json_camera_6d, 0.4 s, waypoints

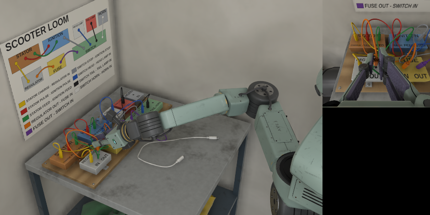R -207 115 1264, -71 26 65, 48 -49 73, 10. Base. Camera 892, -1 -83 -56
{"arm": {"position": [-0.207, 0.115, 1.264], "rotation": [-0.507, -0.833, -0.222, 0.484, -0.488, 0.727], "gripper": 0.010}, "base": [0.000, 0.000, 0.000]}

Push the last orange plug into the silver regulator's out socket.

{"arm": {"position": [-0.210, 0.098, 1.247], "rotation": [-0.508, -0.833, -0.220, 0.484, -0.487, 0.727], "gripper": 0.000}, "base": [0.000, 0.000, 0.000]}
